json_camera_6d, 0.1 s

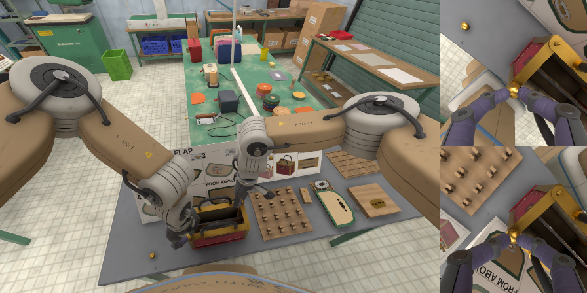R 76 188 591, 0 67 75, -61 59 -53, 6, tips 0 -12 144, 0 11 145. L -98 274 516, 0 67 74, 60 -59 53, 8, tips 0 13 145, 0 -12 145. Base. Head 0 48. Camera 731, 0 -67 -74
{"right": {"position": [0.076, 0.188, 0.591], "rotation": [0.794, 0.456, -0.402, -0.608, 0.590, -0.531], "gripper": 0.006, "thumb": [0.000, -0.012, 0.144], "index": [0.000, 0.011, 0.145]}, "left": {"position": [-0.098, 0.274, 0.516], "rotation": [-0.797, -0.450, 0.404, 0.605, -0.593, 0.532], "gripper": 0.008, "thumb": [0.000, 0.013, 0.145], "index": [0.000, -0.012, 0.145]}, "base": [0.000, 0.000, 0.000], "head": [-0.001, 0.837]}

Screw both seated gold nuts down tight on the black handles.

{"right": {"position": [0.077, 0.191, 0.593], "rotation": [0.650, 0.566, -0.507, -0.760, 0.484, -0.433], "gripper": 0.000, "thumb": [0.000, -0.010, 0.144], "index": [0.000, 0.006, 0.144]}, "left": {"position": [-0.098, 0.276, 0.517], "rotation": [-0.652, -0.564, 0.507, 0.758, -0.485, 0.436], "gripper": 0.000, "thumb": [0.000, -0.011, 0.132], "index": [0.000, 0.019, 0.127]}, "base": [0.000, 0.000, 0.000], "head": [0.000, 0.837]}
